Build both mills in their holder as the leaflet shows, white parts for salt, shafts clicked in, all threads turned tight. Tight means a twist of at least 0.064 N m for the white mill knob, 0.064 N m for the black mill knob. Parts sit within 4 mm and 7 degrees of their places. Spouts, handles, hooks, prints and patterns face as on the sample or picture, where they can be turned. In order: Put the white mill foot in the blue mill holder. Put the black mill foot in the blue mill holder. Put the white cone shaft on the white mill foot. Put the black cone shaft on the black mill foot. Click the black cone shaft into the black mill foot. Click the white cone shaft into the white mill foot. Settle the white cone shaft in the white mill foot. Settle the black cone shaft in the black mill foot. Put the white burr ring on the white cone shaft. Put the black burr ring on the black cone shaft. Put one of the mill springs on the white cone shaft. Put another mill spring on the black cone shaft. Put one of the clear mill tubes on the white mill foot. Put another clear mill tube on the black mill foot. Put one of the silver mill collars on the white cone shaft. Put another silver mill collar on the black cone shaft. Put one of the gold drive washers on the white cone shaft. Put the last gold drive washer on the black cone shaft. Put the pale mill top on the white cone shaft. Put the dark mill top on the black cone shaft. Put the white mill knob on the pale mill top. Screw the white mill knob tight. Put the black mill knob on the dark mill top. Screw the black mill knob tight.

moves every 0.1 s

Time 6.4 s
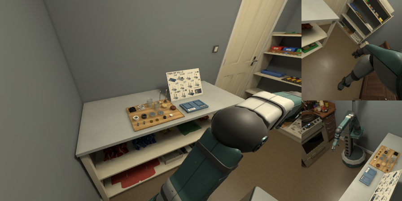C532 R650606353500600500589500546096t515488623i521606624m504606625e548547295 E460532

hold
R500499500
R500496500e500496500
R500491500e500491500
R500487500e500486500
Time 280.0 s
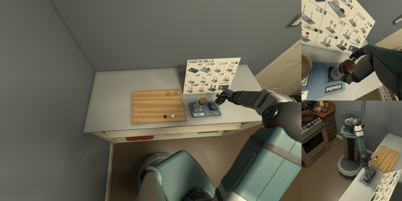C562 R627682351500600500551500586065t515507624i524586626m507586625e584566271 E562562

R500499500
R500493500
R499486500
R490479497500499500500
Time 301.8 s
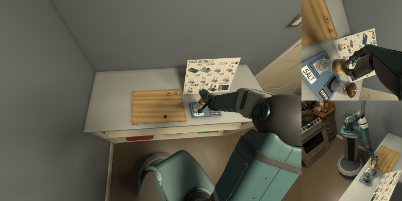C562 R594675348545589511476500597019t515529624i524562626m506564625e566553268 E562562

R504498502498523521500
R505498502500532527500
R506498501504539530500
R506499499509544531500
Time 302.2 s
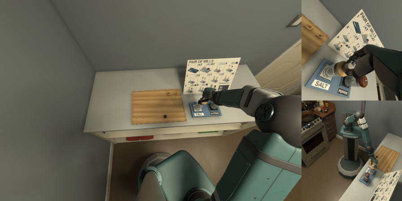C562 R595675348511599499519499598019t514529624i524562626m506564625e568553268 E562562

R506500497513545530500
R505500495517542527500t502505499i499497499m500498499
R504500495520536523500t502506499i499496499m500497499
R502501495518527518500
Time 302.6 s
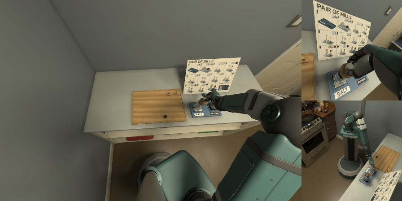C562 R595675348477594525572499570018t515529624i524562626m506564625e571553267 E562562

R502501496514518512500
R501501497509510507500
hold
hold
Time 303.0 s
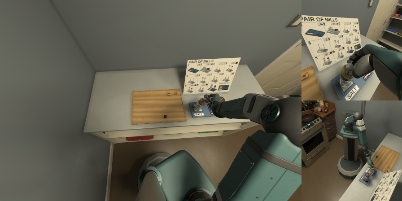C562 R595675347472586542583500556018t515529624i524562626m507563625e572554267 E562562

R500499500500500500500
hold
R500499500498498499500t501503500i500498500m500499500
R500499501494494496500t500501500i500501500m500499500
R499499503489487491500t500498500i500502500m500502500
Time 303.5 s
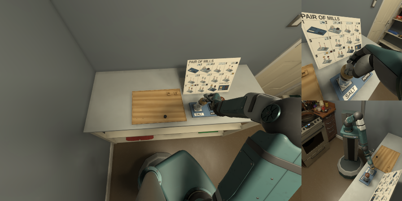C562 R596675347474590536580499561020t515528625i524563626m507564625e571554267 E562562

R498499504484478486500t500496500i500504500m500505500
R497498504481469480500t500495500i500504500m500505500
R496498504481461475500m500503500
R495499503484456471500t500499499i500504499
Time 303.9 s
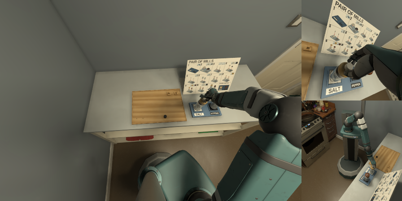C562 R595675348496600503542499591029t515524625i524567626m507568625e570553267 E562562

R494500502489455469500
R493501500494458469500t500501500
R493501499498463470500m500501500
R495501498501472476500i500499500
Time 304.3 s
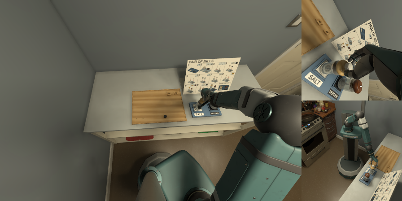C562 R594675348538593506485500599029t515525625i524570625m507569625e567553268 E562562

R497501498502482483500i500499500
R498501499502490490500
hold
R500500500500499499500
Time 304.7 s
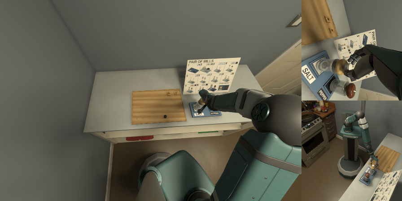C562 R594675348548587513472500596029t515525625i524569625m507569625e566553268 E562562

hold
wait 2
Rt500506499i500496500m500496500
hold
Rt500506500i500495500m500496500
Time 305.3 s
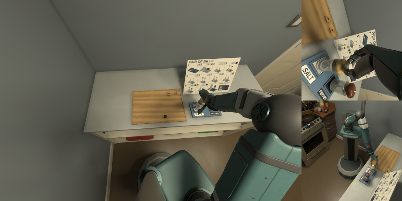C562 R594675348548587513472501596022t515529624i524565625m507566625e566553269 E562562

Rt500499500i500495500m500496500
Ri500495500m500496500
Rt500501500i499500500m499500500
Rt500507499i499500500m500500499
Rt500508498
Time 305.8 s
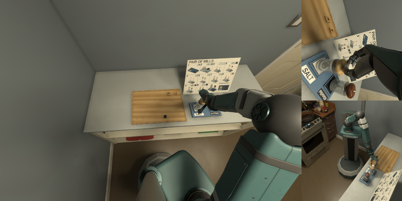C562 R594675348548587513472501596021t515528625i524563626m506565625e566553268 E562562

R500500499500501501500t500507498i500498499m500498499
R501499500499504504500i500497499
R502499501498509509500t500505499
R503498502498518517500
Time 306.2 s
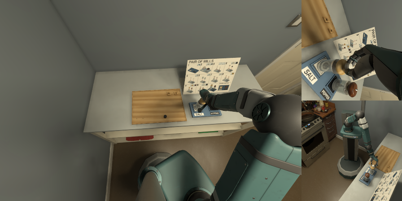C562 R594675348543590509479500598020t515530624i524563625m506565625e566553268 E562562

R504498502499527524500
R506498502502536529500
R507498500506542531500
R506499498511545531500
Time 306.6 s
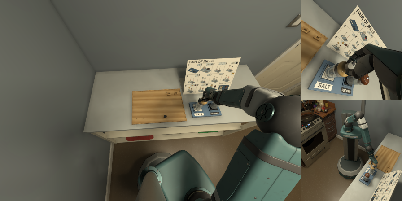C562 R595675348506600499527499596019t515530624i524563625m506565625e569553268 E562562

R505500496516544529500
R505501495519539525500
R504501495519532521500
R502501495516523515500
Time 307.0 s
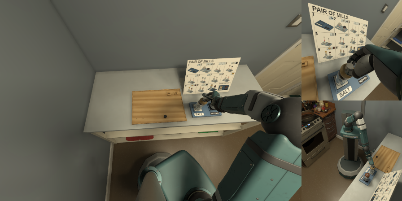C562 R595675348475592529575499566019t515530624i524563625m506564625e571553267 E562562

R501501496512514509500t501503499
R501501498506507504500
Rm500499500
R501500500500500500500
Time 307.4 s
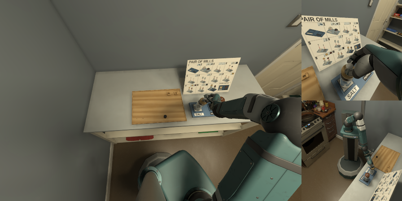C562 R596675347472586542583500555020t515529624i524563625m506564625e572554267 E562562

hold
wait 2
R500500501496496497500t501502500i500499500
R499500502492491494500t499500500i499500500m500499500
R498499503486482488500t500498500i500502500m500502500
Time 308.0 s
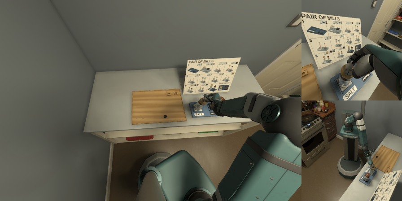C562 R596675348474590536580499561020t515529624i524564626m506564625e571554267 E562562

R498498504482474483500t499497500i500504500m500504500
R497498505481465477500t500497500m500504500
R495499504482458473500m500502500
R493500502486455470500i500502500
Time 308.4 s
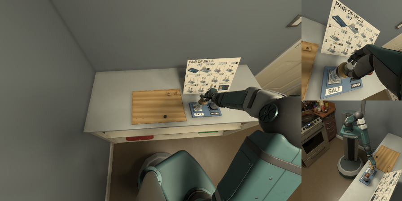C562 R595675348496600503542499591027t515526624i524567626m506568625e570553268 E562562

R493500501491456469500m500501500
R494500499497461470500t500499500
R495501498500467472500
R496502498502477479500
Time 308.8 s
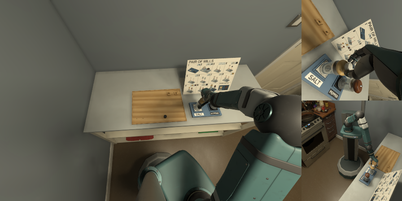C562 R595675348537593506485500599029t515525624i524569626m506569625e567553268 E562562

R497501499502486486500
R499501499501493493500
hold
R500500500
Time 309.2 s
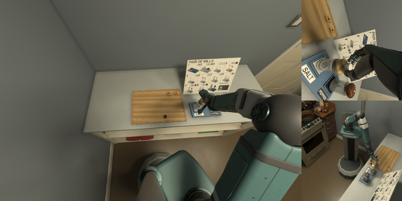C562 R594675348548587513472501596029t515525624i524569626m506569625e566553269 E562562

hold
Rt500505500i500494499m500496500
Ri500494499
Ri500495500
Rt500499500i500496500m500496500
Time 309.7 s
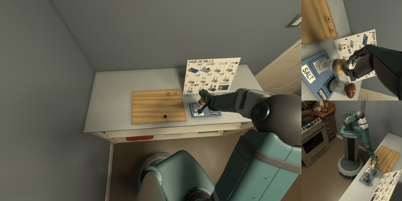C562 R594675348548587513472501596021t515528624i524563625m506565625e566553269 E562562

Ri500497500m500496500
Ri500495500m500496500
Rt500502500i499500500m500501500
Rt501507499i499499500m500500499
R500500499500501501500
R501499500499504504500m500498499
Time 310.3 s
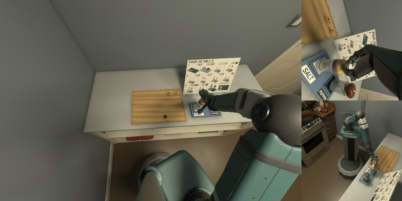C562 R594675348547587513473500596020t515528624i523562626m506564625e566553269 E562562

R502499501498509509500t500504499i500498499
R503498502498518517500
R504498502499527524500
R506498501502536529500
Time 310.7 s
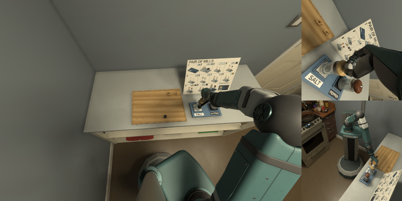C562 R594675348528596501497500600019t515529624i524561625m506564625e567553268 E562562

R507499500506542531500
R506499498511545531500
R505500496516544529500
R504501495519539525500t501505499i500497499m500497500
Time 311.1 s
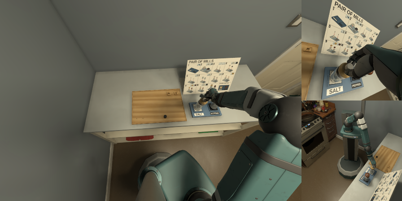C562 R595675348486598511557499582019t515529624i524562625m506564625e570553267 E562562

R503501494519532521500
R502501495516523515500
R502501497511514509500
R501501498506507504500t501504499m500498499
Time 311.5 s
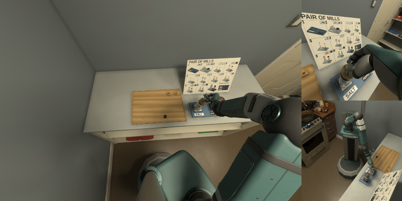C562 R595675347473587540582500557019t515529624i524562625m506564625e571554267 E562562

hold
hold
hold
R500499501496496497500t500502500i500499500m500499500
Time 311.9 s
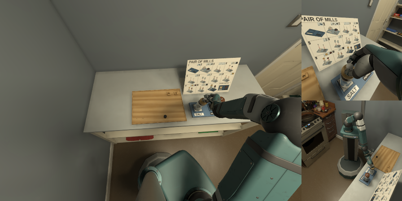C562 R596675347472586542583500555019t515528624i524561625m506564625e572554267 E562562

R499499502492491494500t500501500i500501500m500500501
R499499504486482488500t500498500i500502500m500502500
R498499505482473483500t500496500i500504500m500504500
R496498505481465477500
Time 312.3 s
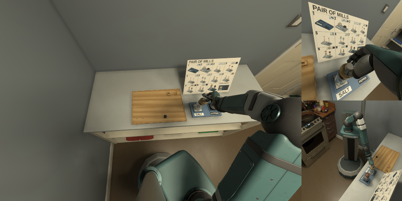C562 R595675348480596520567499574023t515527624i525564625m506565625e571553267 E562562

R495498504482458473500i500504500m500503500
R494499502486455470500i500503500
R493501500491456469500i499503500m500501500
R494501499497461470500t500501500
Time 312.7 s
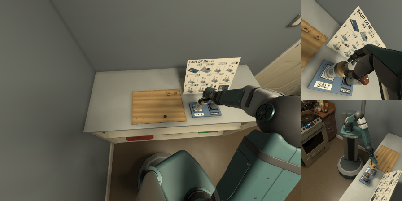C562 R595675348518598499510500599029t515524624i524568625m507568625e568553268 E562562

R495501498500467472500
R496501498502477479500
R497501499502486486500
R498501499501493493500
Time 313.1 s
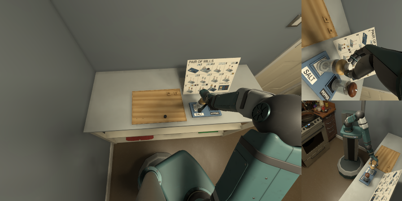C562 R594675348546588512474500597029t515525624i524569625m507568625e566553268 E562562

hold
R500500500
hold
Rt500505500i500495500m500495500
hold
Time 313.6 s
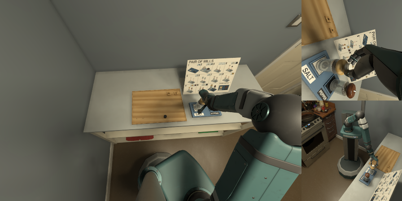C562 R594675348548587513472501596025t515527624i524567625m507566625e566553269 E562562

Rt500505500m500495500
Rt501500500i500495500m500495500
Rt500499500i500495500m500500499
Ri500495500
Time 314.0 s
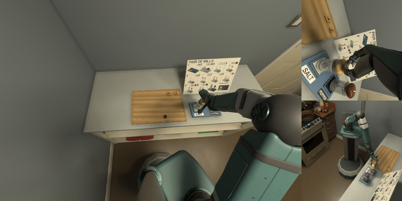C562 R594675348548587513472500596021t515527625i524562626m507564625e566553269 E562562

Rt500504499i500500499m500498499
Rt501508498i500499499m500496499
R501500499500501501500t501507498m500496500
R501499500499504504500
R502499501498509509500t500505499
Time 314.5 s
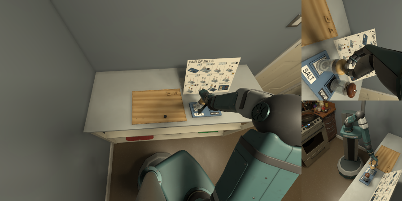C562 R594675348546588512475500597019t515529624i524563625m507563625e566553268 E562562

R503498502498518517500
R504498502499527524500
R505498501502536529500
R506499500506542531500
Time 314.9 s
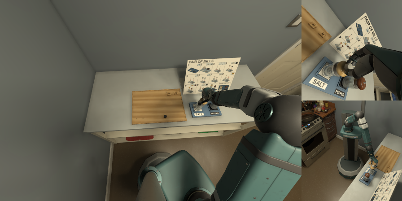C562 R595675348517598499511499599019t515528624i524562625m507563626e568553268 E562562

R506500498511545531500t501505499
R506500496515544529500
R505501495519539525500t501506499i499498499m500496498
R503501495520532521500
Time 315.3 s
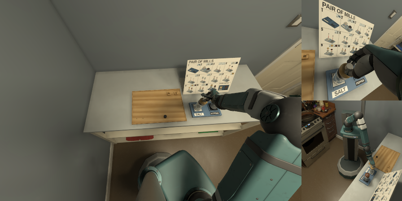C562 R595675348479596520568499574019t515529624i524562625m507563625e571553267 E562562

R502501495516522515500
R501501496511514509500
R501501498506507504500
hold
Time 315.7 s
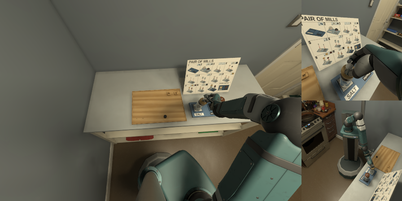C562 R596675347472586542583500556019t515529624i524562625m507562625e572554267 E562562

hold
R500500500500500500500
R500500500499499500500t501504499i500498500m499498500
R499500501496496497500t500501500i500499500m500499500
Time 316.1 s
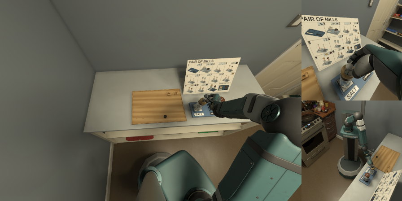C562 R596675347472587541583500556019t515528624i524563625m506563625e572554267 E562562

R499499502492491494500t500499500i500501500m500501500
R498499503486483489500t500497500i500503500m501503500
R498499504482474483500t500496500i500504500m500504500
R496498505481464477500
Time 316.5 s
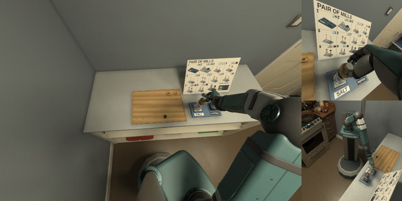C562 R595675348483597515562499578026t515525625i524566625m507566625e571553267 E562562

R495498504483458473500m500503500
R494499503487455470500i500502500m500502500
R494501501491456469500
R494501499496460470500t500501500
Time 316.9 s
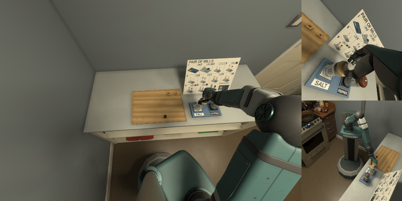C562 R595675348523597500503499600029t515524625i524568625m507568625e568553268 E562562

R494501498500467472500
R496501498502477479500m500501500
R497501498502486486500
R499501499501493493500
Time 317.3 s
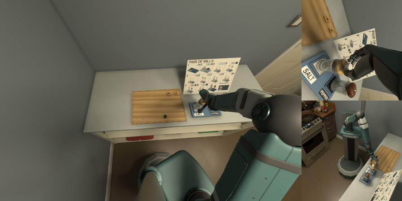C562 R594675348547587513473500596029t515525625i524568625m507569625e566553268 E562562

hold
R500500500
hold
Rt500506500i500495500m500496500
hold
Rt500506500i500495500m500495500
